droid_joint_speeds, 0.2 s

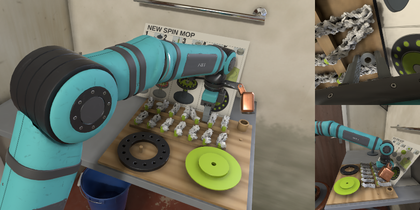R joints 23 22 84 0 74 74, 805 -310 23, 0 0 -100, 99 -12 0, 29. Camera 53 -305 545, 80 20 -56, 28 -96 7

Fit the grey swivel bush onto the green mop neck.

[0.00, -0.02, -0.08, 0.00, 0.10, 0.00, 1.00]
